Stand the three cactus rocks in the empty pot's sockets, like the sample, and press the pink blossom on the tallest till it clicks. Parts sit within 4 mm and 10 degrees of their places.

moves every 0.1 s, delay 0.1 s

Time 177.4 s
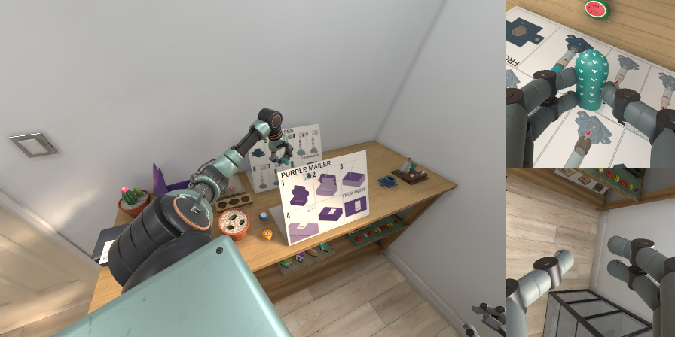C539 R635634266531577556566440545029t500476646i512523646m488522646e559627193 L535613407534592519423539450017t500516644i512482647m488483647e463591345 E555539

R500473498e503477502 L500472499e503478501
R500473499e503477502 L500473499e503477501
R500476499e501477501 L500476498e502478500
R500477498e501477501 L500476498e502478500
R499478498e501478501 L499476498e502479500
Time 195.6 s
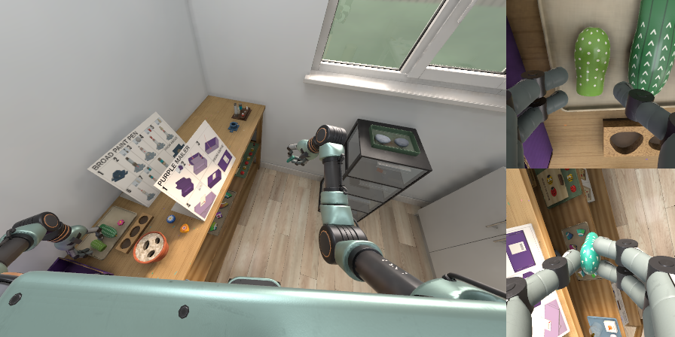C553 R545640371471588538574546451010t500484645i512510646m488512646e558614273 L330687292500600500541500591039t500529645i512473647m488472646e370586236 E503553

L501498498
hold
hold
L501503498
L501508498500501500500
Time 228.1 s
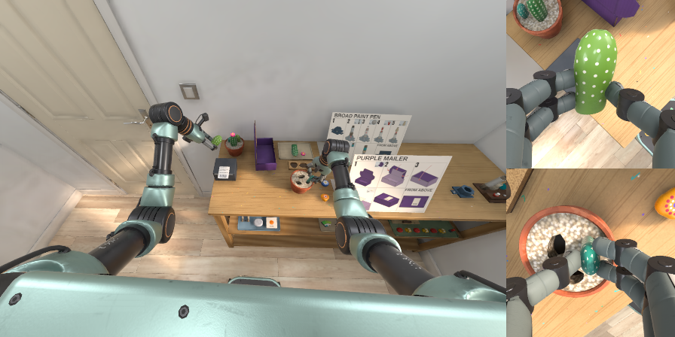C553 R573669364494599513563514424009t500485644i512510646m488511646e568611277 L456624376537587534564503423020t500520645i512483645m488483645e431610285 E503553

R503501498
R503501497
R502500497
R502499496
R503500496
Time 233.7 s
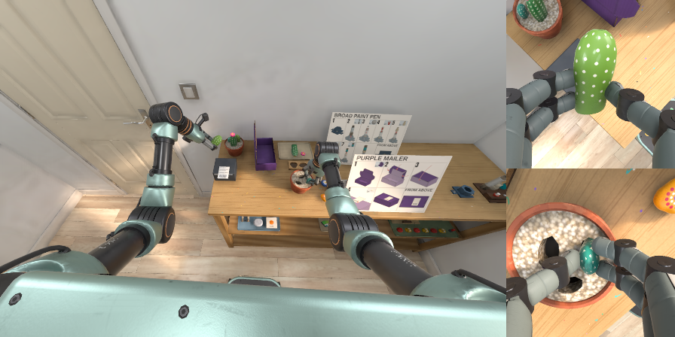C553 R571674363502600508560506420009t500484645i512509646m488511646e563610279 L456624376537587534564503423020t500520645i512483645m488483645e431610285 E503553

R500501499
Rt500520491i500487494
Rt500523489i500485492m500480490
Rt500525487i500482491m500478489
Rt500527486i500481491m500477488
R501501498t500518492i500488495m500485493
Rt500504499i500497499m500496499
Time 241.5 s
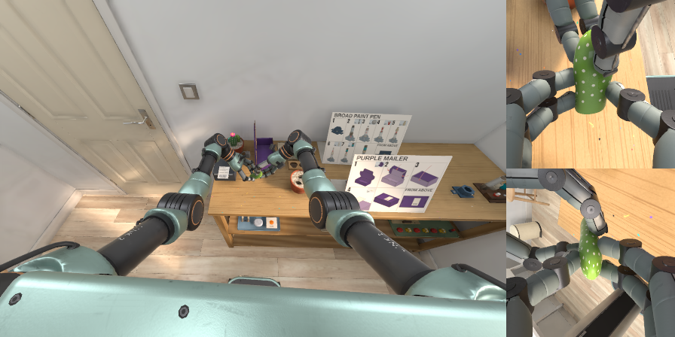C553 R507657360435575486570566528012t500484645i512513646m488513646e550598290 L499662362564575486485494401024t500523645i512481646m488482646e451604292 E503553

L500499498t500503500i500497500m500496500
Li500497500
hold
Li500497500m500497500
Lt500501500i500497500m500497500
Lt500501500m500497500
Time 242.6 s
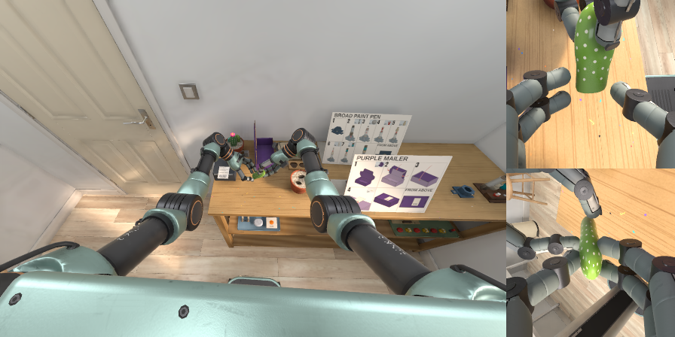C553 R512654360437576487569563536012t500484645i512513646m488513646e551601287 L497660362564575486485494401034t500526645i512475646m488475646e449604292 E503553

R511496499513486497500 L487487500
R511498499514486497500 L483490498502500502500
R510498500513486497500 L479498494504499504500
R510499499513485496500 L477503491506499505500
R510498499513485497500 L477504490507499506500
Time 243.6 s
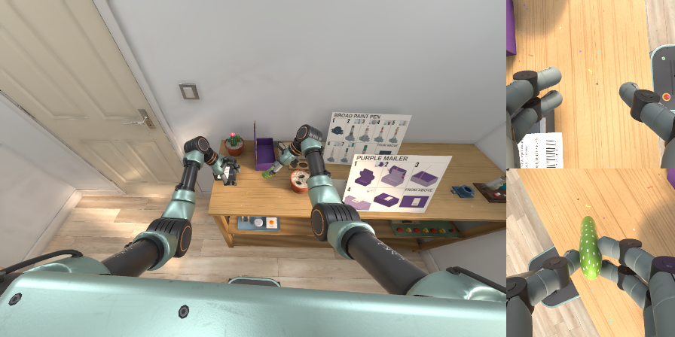C553 R523653361451587496541527587012t500484645i512513646m488513646e552605283 L476659356552585502488510401050t500534645i512467646m488467646e441617275 E503553

R509499500511484496500 L477499487508500506500
R508498500510484496500 L477499487507499506500
R508498500510484496500 L477500486507499506500
R508498500510484497500 L477500486507499506500
R509499500511483497500 L476500486507499506500
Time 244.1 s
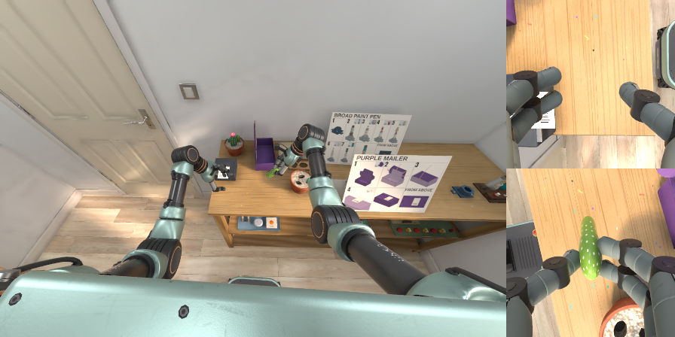C553 R527653362458591500515507599012t500484645i512513646m488513646e552606283 L464660350543589514487522403050t500534645i512467646m488467646e434622264 E503553

R509499500510483496500 L476499487507498506500
R508499500510483496500 L476500487506498506500
R507498500509482496500 L477500487506498507500
R507499500509482497500 L477501487506498507500
R508498501509482497500 L477500487507498507500
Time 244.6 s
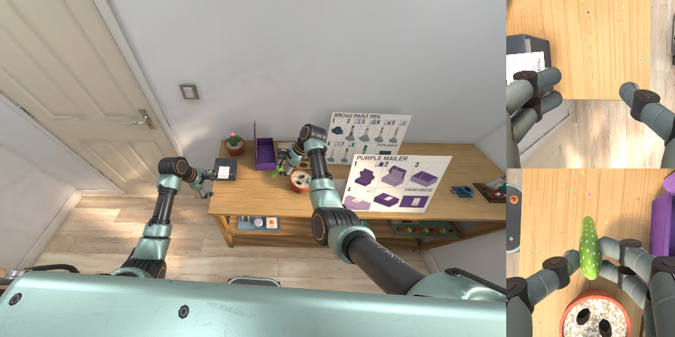C553 R531653363463593503483490598012t500484645i512513646m488513646e552607282 L451660345532591526487531406050t500534645i512467646m488467646e426625252 E503553

R508499500508483497500 L477500488506498506500
R508498500508482497500 L479500488506498506500
R507498500508483497500 L482500490505499506500
R508498500508482496500 L484499491505499505500
R507499500507482497500 L488499493504499504500
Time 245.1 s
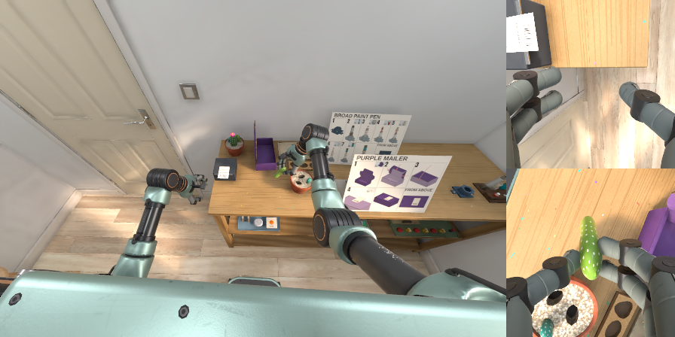C553 R535653364467594505453479586012t500484645i512513646m488513646e553608281 L440660340522591536486539409050t500534645i512467646m488467646e417624242 E503553

R507499500507482497500 L491499494503499503500
R507499500507482497500 L494499495502500503500
R507498500507481497500 L496498497
R507498500507481497500
R507498500507481497500
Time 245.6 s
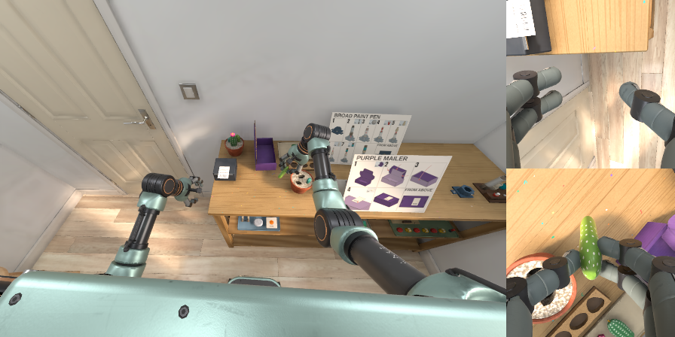C553 R538653365471595507427473563012t500484645i512513646m488513646e554608282 L437660339518590539485542410050t500534645i512467646m488467646e414623239 E503553

R507499499507481497500
R507498499506482498500
R507498499506482498500
R508498499506481497500
R508499499506481497500
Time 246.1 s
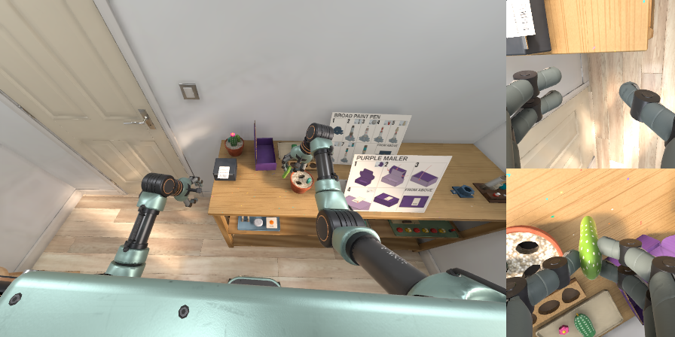C553 R542652365473596508410472532012t500484645i512513646m488513646e556608281 L437660339518590539485542410050t500534645i512467646m488467646e414623239 E503553

R507499499506481498500
R507498499506481498500
R507498499506481497500
R508498498505481497500
R508498498505481498500
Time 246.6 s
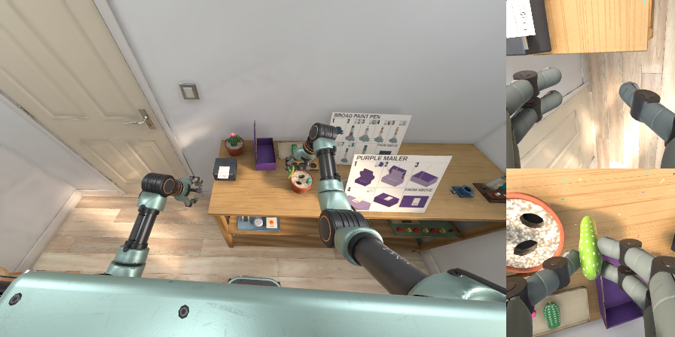C553 R546652365474596508403475497012t500484645i512513646m488513646e557608281 L437660339518590539485542410050t500534645i512467646m488467646e414623239 E503553

R508498498505481498500
R508498498506481498500
R508498498506481498500
R508497498505481498500
R508497497505481497500
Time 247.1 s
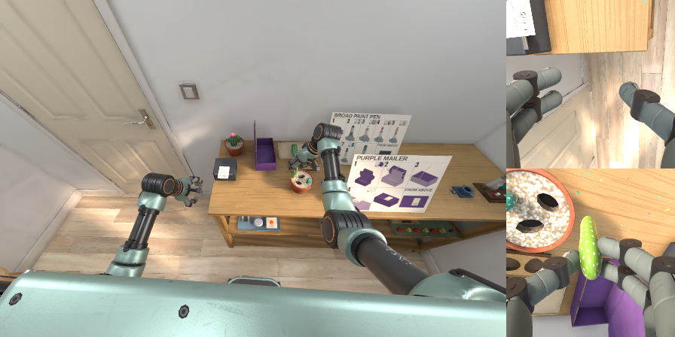C553 R549652364475596509409480463012t500484645i512513646m488513646e560609281 L437660339518590539485542410050t500534645i512467646m488467646e414623239 E503553

R508497497505481497500
R508498497505481498500
R509498498505481498500
R509498497505481498500
R509498497505481498500t500527486i500478489m500478489
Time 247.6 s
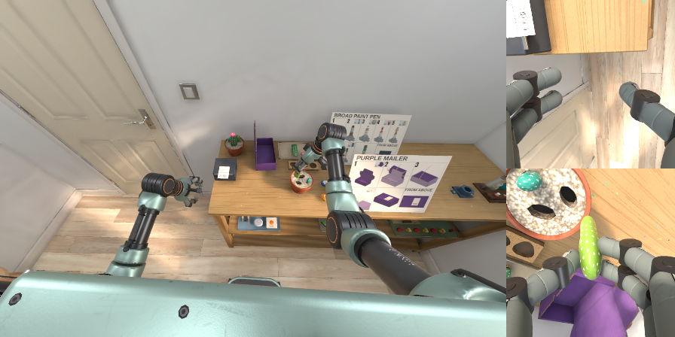C553 R554651364476597509427488433012t500484645i512513646m488513646e562609280 L437660339518590539485542410050t500534645i512467646m488467646e414623239 E503553

R509498496505481497500
R509499496505481497500
R509501496505482498500
R507506497504487499500
R504513498502493499500
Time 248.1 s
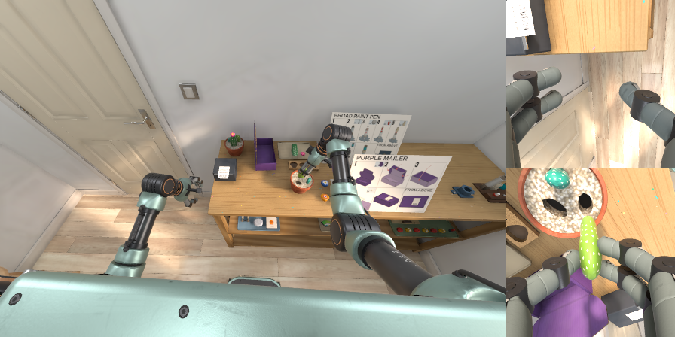C553 R558652362477597510451497413012t500484645i512513646m488513646e565610278 L437660339518590539485542410050t500534645i512467646m488467646e414623239 E503553

R501514498
R500508498
hold
hold
R500502499501500501500
R500507499502500503500
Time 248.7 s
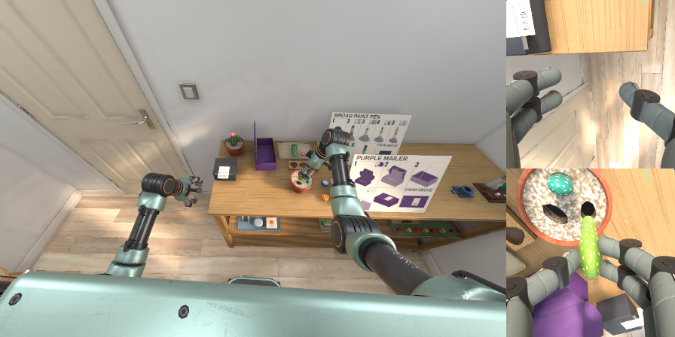C553 R558656362477597510453498412012t500484645i512513646m488513646e565611277 L437660339518590539485542410050t500534645i512467646m488467646e414623239 E503553

R500514499
R500517499
R500516499
R500511499
R500505499
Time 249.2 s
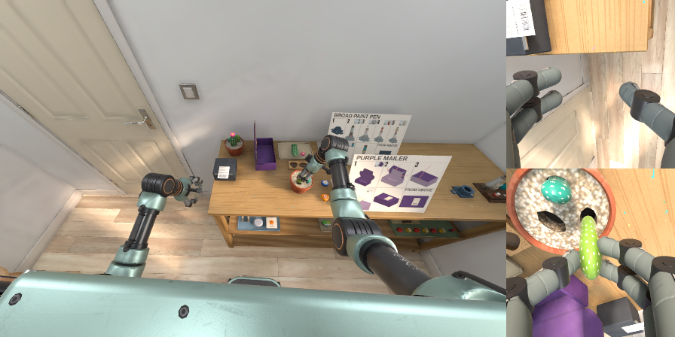C553 R558664362475596511453498412012t500484645i512513646m488513646e566611276 L437660339518590539485542410050t500534645i512467646m488467646e414623239 E503553

hold
hold
hold
R500499499500499500500
R500501499499499500500
R500503499499499500500
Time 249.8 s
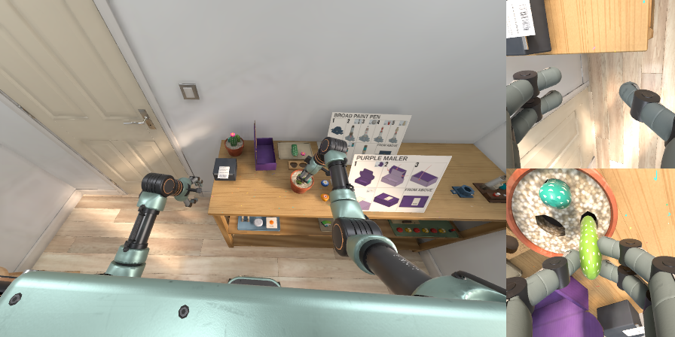C553 R558665362475596511453498412012t500484645i512513646m488513646e566611277 L437660339518590539485542410050t500534645i512467646m488467646e414623239 E503553

R500505498
R500504499
R500504498
R500504499
R500505498
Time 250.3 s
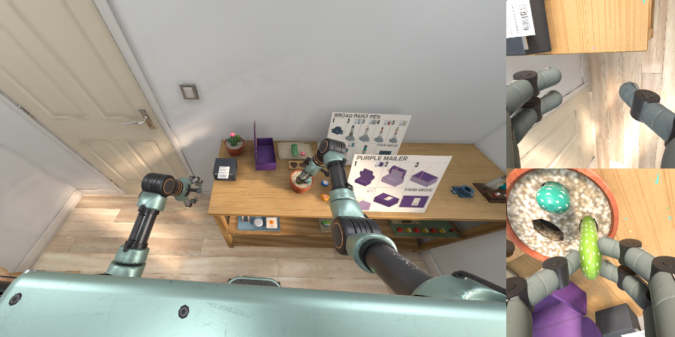C553 R558668362475596510454497411012t500484645i512513646m488513646e566611277 L437660339518590539485542410050t500534645i512467646m488467646e414623239 E503553

R500505499
R500505499
R501504499
R501504499
R501503499
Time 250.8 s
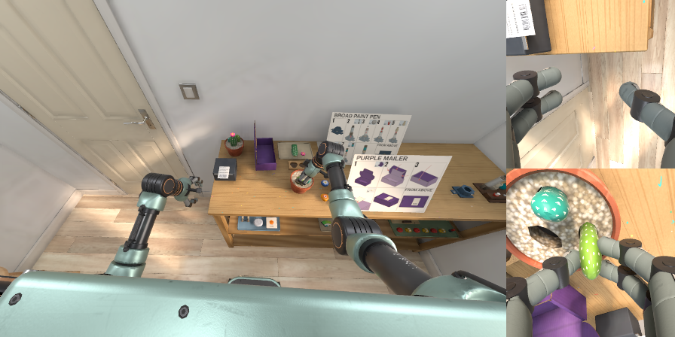C553 R558671362475596510454497411012t500484645i512513646m488513646e566611277 L437660339518590539485542410050t500534645i512467646m488467646e414623239 E503553

R500501499
hold
hold
Rt500518492i500485493m500485493
Rt500504499i500496499m500496499
Rt500499500i500501500m500501500
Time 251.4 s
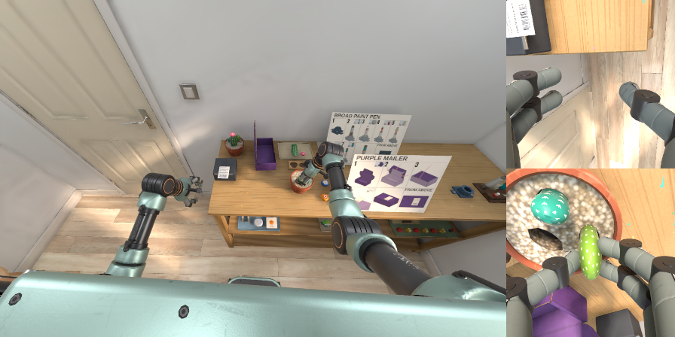C553 R558672363475596510454497411013t500483645i512514646m488513646e566611277 L437660339518590539485542410050t500534645i512467646m488467646e414623239 E503553

Rt500498500i500502500m500502500
Rt500497500i500503500m500503500
Rt500496500i500504500m500504500
hold
Rt500499500i500504500m500504500
Rm500503500
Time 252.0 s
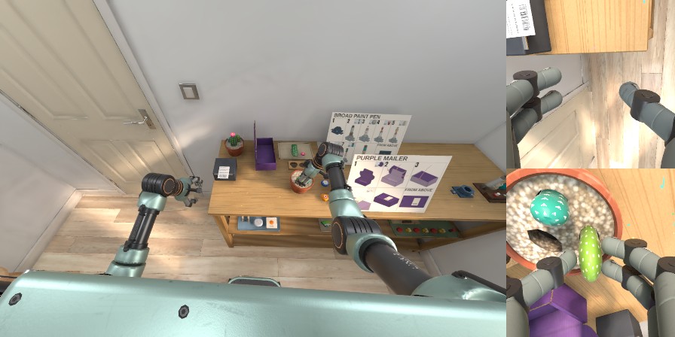C553 R558672362475596510454497411023t500478645i512518646m488518647e566611277 L437660339518590539485542410050t500534645i512467646m488467646e414623239 E503553

hold
R500497499t500499500m500502500 L500499498501499500500
R500490499t500499500m500501500 L498497497
R500481498t500497500i500503500m500503500 L496495495502499501500
R498471498500503500500 L494492492504499501500
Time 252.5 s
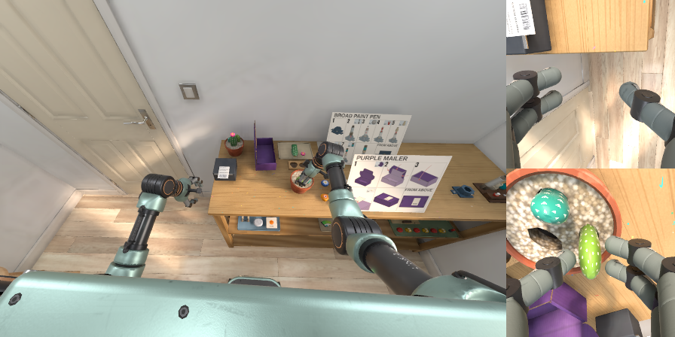C553 R558670362475596510454497411026t500478645i512521646m488521647e565611277 L436660338518590540486542411050t500534645i512467646m488467646e413623237 E503553

R496469496500506501500 L492490489505499502500
R492477494499511503500 L490487485506499502500
R490486492499516505500 L489484484506499502500
R489491493498518506500 L489484484505500502500
R489491493498517506500 L490485486505500502500
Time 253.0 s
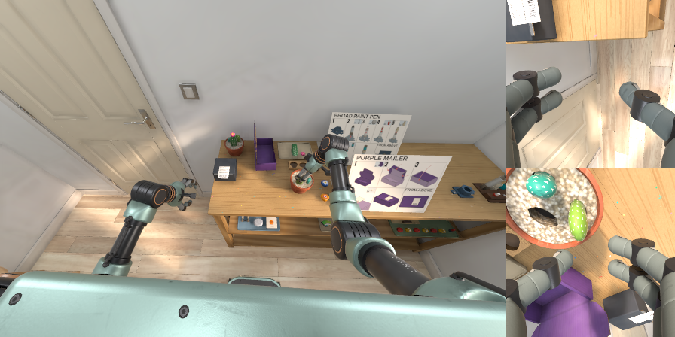C553 R555659360472595514439494421030t500476645i512523646m488523647e565614273 L432654332514587548486550414050t500534645i512467646m488467646e400617228 E503553

R489490493498517506500 L491487488504499502500
R488490492498517507500 L494489490
R488489491497517507500 L496492492502500501500
R487489491496517507500 L498494494
R487488492496516506500 L499497496
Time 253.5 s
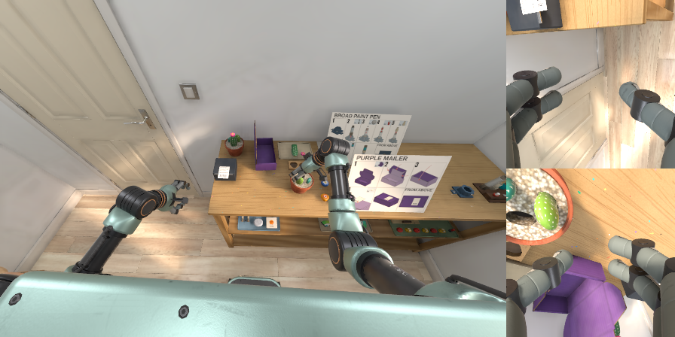C553 R548654357467592519419483444030t500476645i512523646m488523647e562617268 L428649328512584553485554417050t500534645i512467646m488467646e389609224 E503553

R487490492497514505500
R490492494498511503500
R494495496498507502500 L501499499
R498497497499503501500
hold
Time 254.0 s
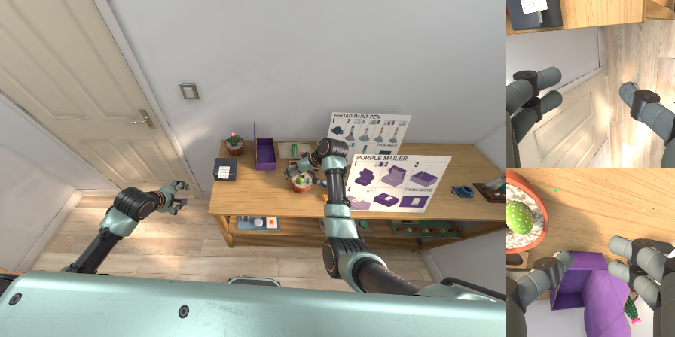C553 R543650355465591521411475462030t500476645i512523646m488523647e559619266 L428648327512584553485554417050t500534645i512467646m488467646e389608224 E503553

hold
hold
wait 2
R501499500
hold
R501500499
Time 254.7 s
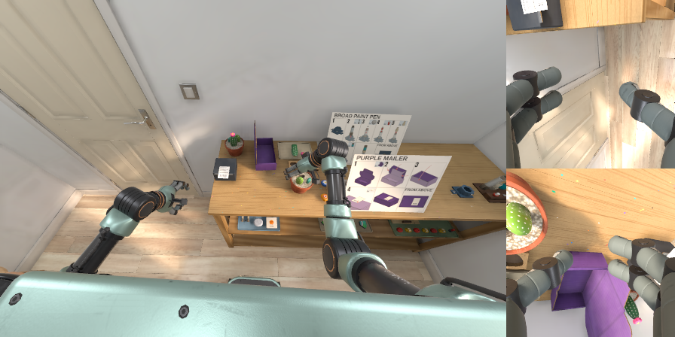C553 R543650355465591522411475462030t500476645i512523646m488523647e559619266 L428648327512584553485554417050t500534645i512467646m488467646e389608224 E503553

hold
hold
hold
B500500497
R501499499 B500500490
B500500481
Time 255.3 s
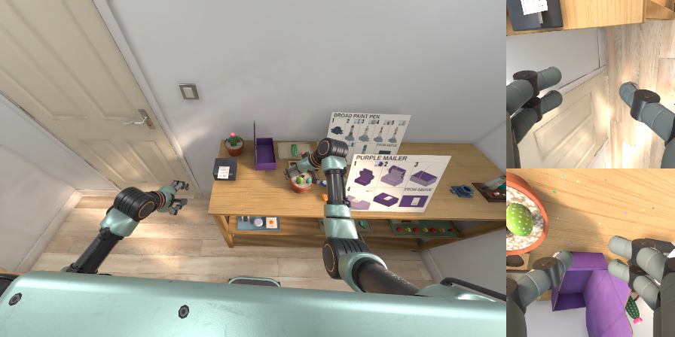C553 R543650355465591522411475462030t500476645i512523646m488523647e559619266 L428648327512584553485554417050t500534645i512467646m488467646e389608224 E503553

B500500471
B500500462
B500500453
B500500446
B500500438
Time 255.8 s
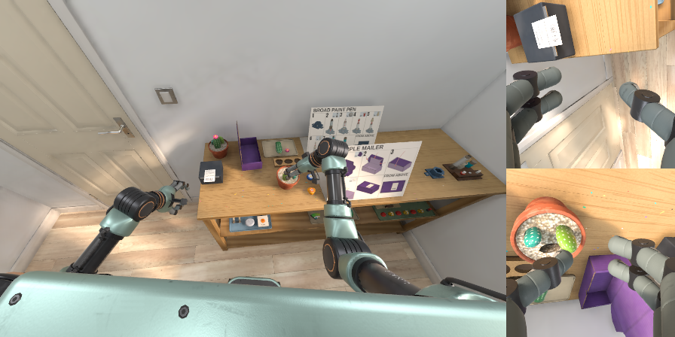C553 R543650355465591522411475462030t500476645i512523646m488523647e559619266 L428648327512584553485554417050t500534645i512467646m488467646e389608224 E503553

B501500431
B501500427
B500500422
B500500418
B500500415
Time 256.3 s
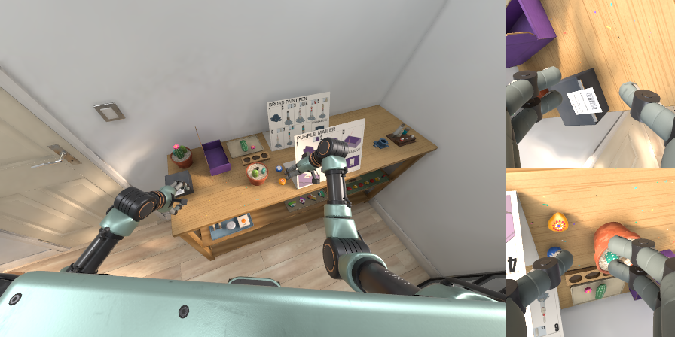C553 R543650355465591522411475462030t500476645i512523646m488523647e559619265 L428648327512584553485554417050t500534645i512467646m488467646e389608224 E503553

B500500413
B500500413
B500500414
B501500415
B500500418
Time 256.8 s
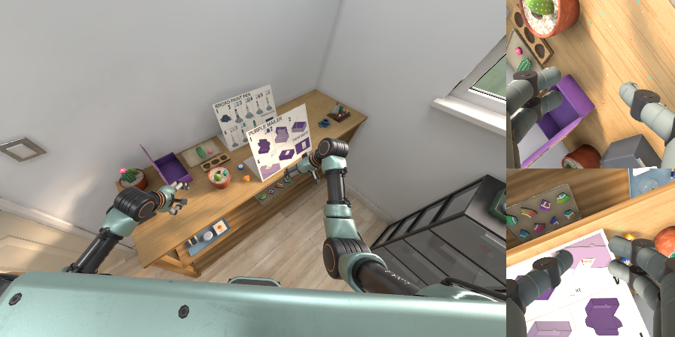C553 R543650355465591522411475462030t500476645i512523646m488523647e559619265 L428648327512584553485554417050t500534645i512467646m488467646e389608224 E503553

B500500423
B500500429
B501500435
B500500441
B500500446
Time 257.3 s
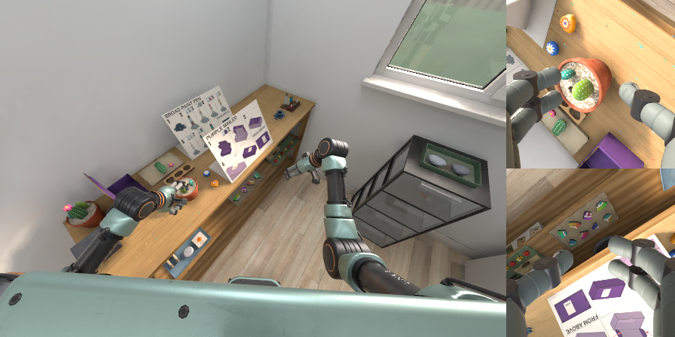C553 R543650355465591522411475462030t500476645i512523646m488523647e559619266 L428648327512584553485554417050t500534645i512467646m488467646e389608224 E503553

B500500455
B500500465
B500500474
B500500482
B500501491
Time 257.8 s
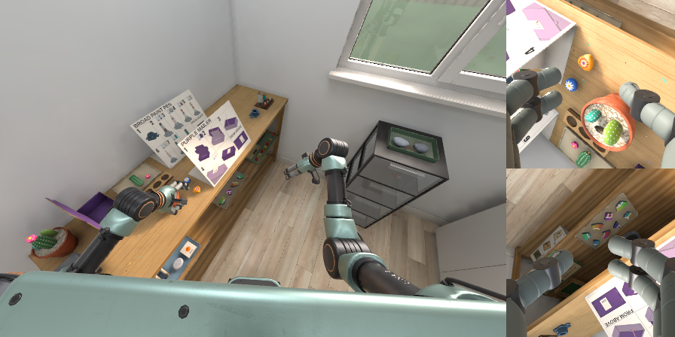C553 R543650355465591522411475462030t500476645i512523646m488523647e559619266 L428648327511584553485554417050t500534645i512467646m488467646e389608224 E503553

B502506491
B506517479
B510531461
R497500501500500500500 B514543446
B518551435
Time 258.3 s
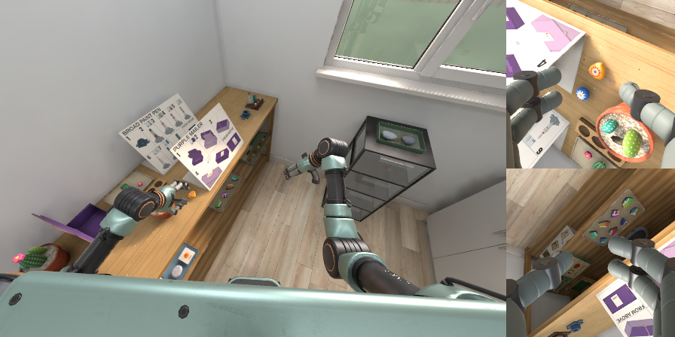C553 R542650355464591522411474462030t500476645i512523646m488523647e557619267 L427648328511584553484554417050t500534645i512467646m488467646e387609225 E503553

B520555430
R499499500 B521557426
B519554430
B517546439
B514538450
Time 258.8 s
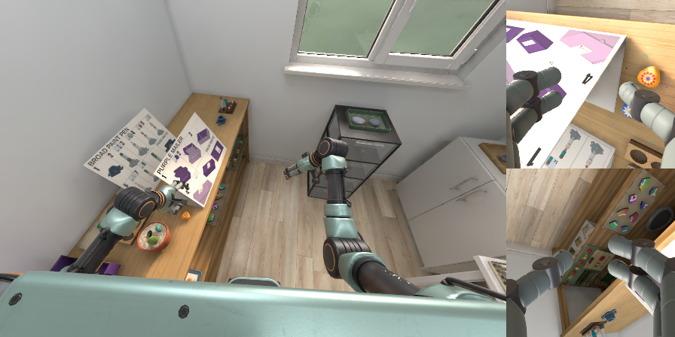C553 R544650355465591522411475462030t500476645i512523646m488523647e561619266 L429649327512584553485554417050t500534645i512467646m488467646e390609224 E503553

B509525467
R504499497 B504513483
hold
hold
hold
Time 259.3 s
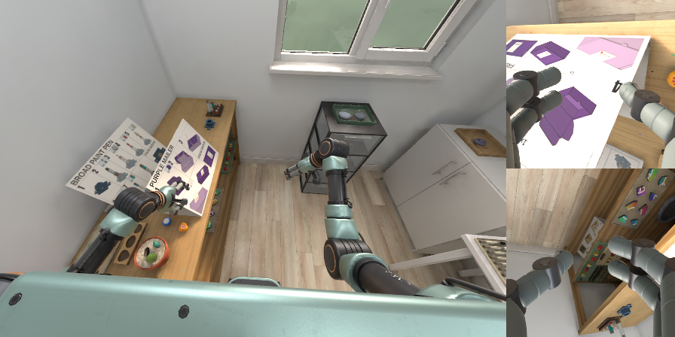C553 R544650354465591522411475462030t500476645i512523646m488523647e560619265 L429648327512584553485554417050t500534645i512467646m488467646e390609224 E503553

hold
hold
hold
hold
hold
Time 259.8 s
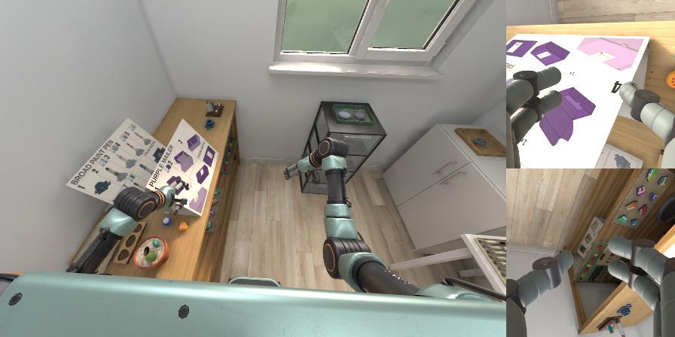C553 R543650355465591522411475462030t500476645i512523646m488523647e560619265 L428648327512584553485554417050t500534645i512467646m488467646e390608224 E503553

hold
E505500
E523499
R500499500 E554496
E589494
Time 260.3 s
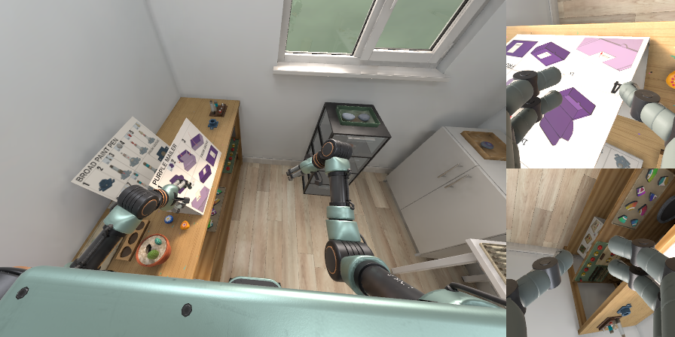C553 R552650351466591524409475468030t500476645i512523646m488523647e562619261 L436648332515584552478554419050t500534645i512467646m488467646e389608232 E508553

E620491
E641490
E648489
E643490
E623491
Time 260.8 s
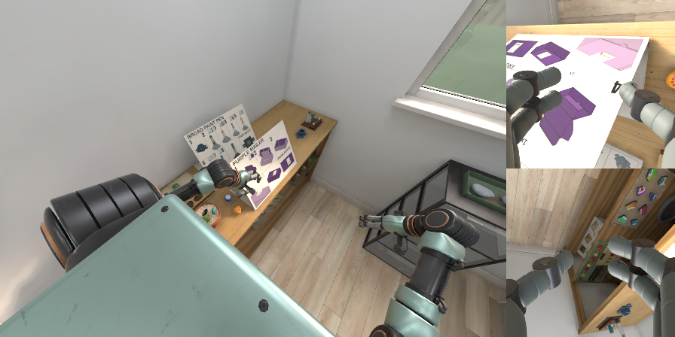C550 R618651288489591540409475534030t500476645i512523646m488523647e568620212 L516649348545584530432554451050t500534645i512467646m488467646e416610300 E547550

E592493
E556496
hold
hold
hold
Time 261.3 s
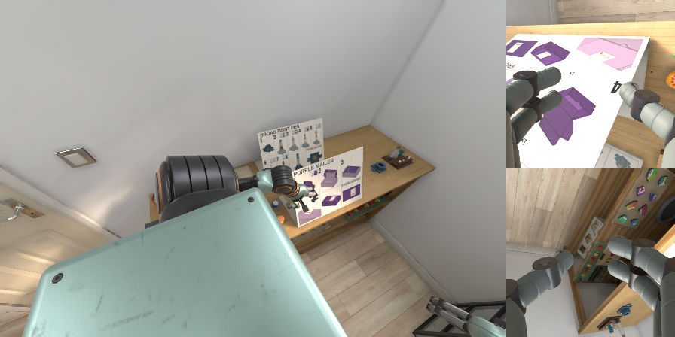C549 R631652247503591542425475561030t500476645i512523646m488523647e560620191 L553650336552584514420554475050t500534645i512467646m488467646e443610322 E565549

hold
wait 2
L492500497499500503500
L483501495498500507500
L471503494497500511500
L462505495496500515500
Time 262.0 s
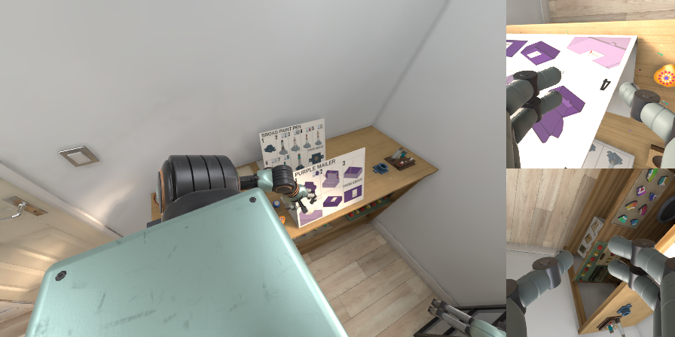C549 R631652246503591542425474561030t500476645i512523646m488523647e559620190 L547651334545589512415546474050t500534645i512467646m488467646e441606326 E566549

L457507499497500518500
L457509505498500519500
L458511514499500520500
L460513523501500520500
L463514532501500518500
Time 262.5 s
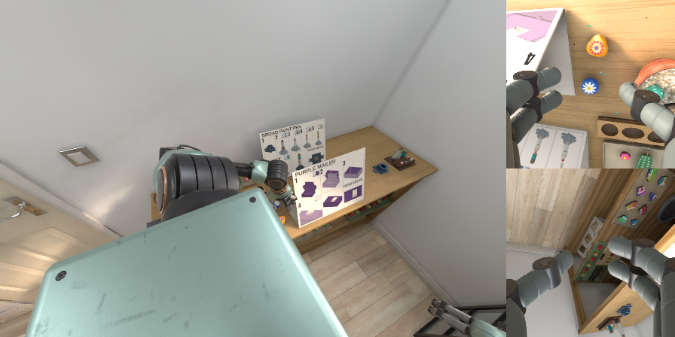C549 R631652246503591542425475561030t500476645i512523646m488523647e560620190 L525657339513599510405516473050t500534645i512467646m488467646e438590339 E566549

L465515539501500517500
L468515544501500514500
L471516546501499512500
L472516547500499510500
L473515545499499508500
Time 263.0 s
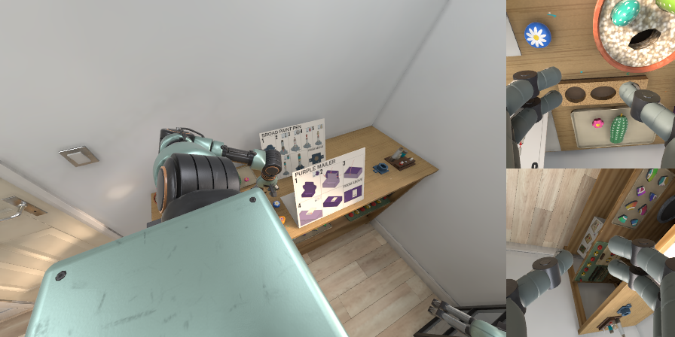C549 R631652246503591541425475561030t500476645i512523646m488523647e559620190 L509666361489599510404492472050t500534645i512467646m488467646e440582346 E566549

L471515546498500506500
L469515546497500504500
L468514544496499501500
L466514542496499499500
L463514542496499497500
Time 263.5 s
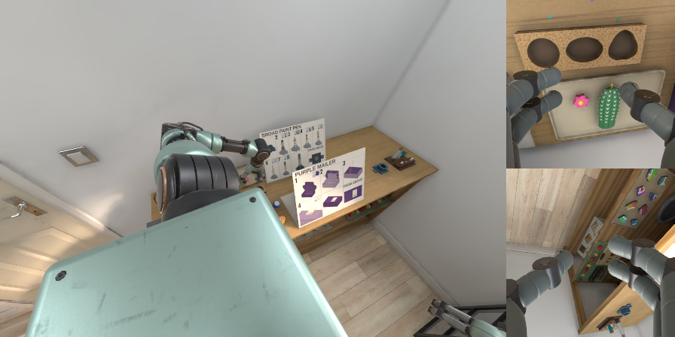C549 R631652246503591541425475561030t500476645i512523646m488523647e559620190 L493674385484599504405485472050t500534645i512467646m488467646e442578348 E566549

L462514539496499495500
L462513538497498492500
L464512534499498490500
L471509525501498491500
L481507515502499494500
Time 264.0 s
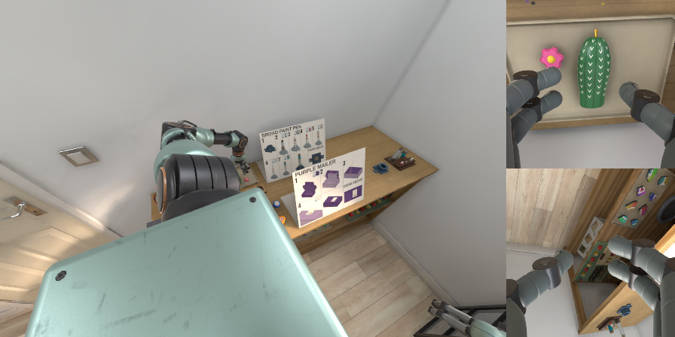C549 R631652246503591541425475561030t500476645i512523646m488523647e560620190 L476681404497600499405497469050t500534645i512467646m488467646e442578348 E566549

L490504506
L497500501501500499500
hold
hold
hold
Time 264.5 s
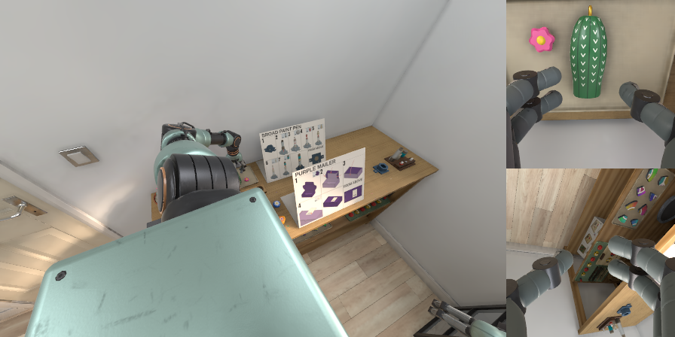C549 R631652246503591541425475561030t500476645i512523646m488523647e560620190 L474682406500600500405500469050t500534645i512467646m488467646e442579348 E566549

hold
hold
L500499497
hold
L500498498
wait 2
L500503500
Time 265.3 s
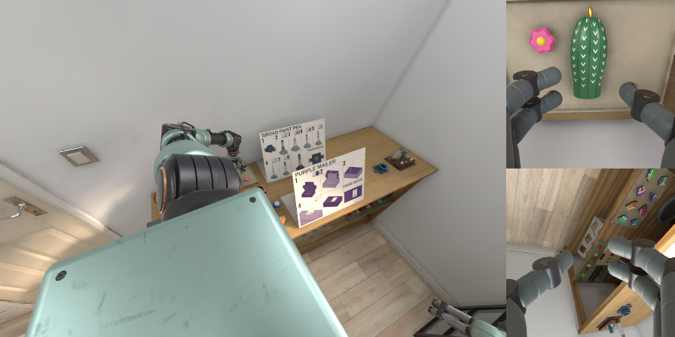C549 R631652246503591541425475561030t500476645i512523646m488523647e560620190 L474682406500600500405500469050t500534645i512467646m488467646e442579348 E566549

L501509502500499500500
L501518501
L501523500
L501524499
L500521499
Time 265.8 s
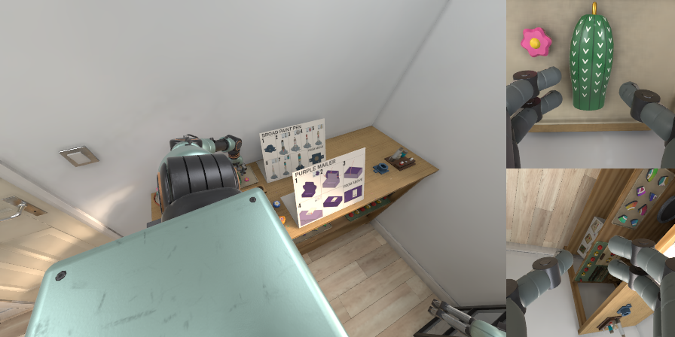C549 R631652246503591541425475561030t500476645i512523646m488523647e560620190 L474692407500600499405500468050t500534645i512467646m488467646e448591344 E566549

L499516498
L499510498
L500504498
hold
Li500499501
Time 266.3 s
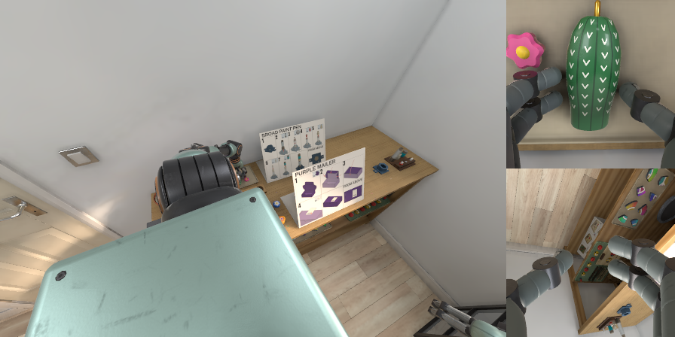C549 R631652246503591542425475561030t500476645i512523646m488523647e560620190 L475697407500600500405500468050t500534645i512467646m488467646e452596343 E566549

L499500499m500499501
hold
hold
L499499499
L500498499t500496500i500504500m500504500
Lt500495500i500505500m500505500
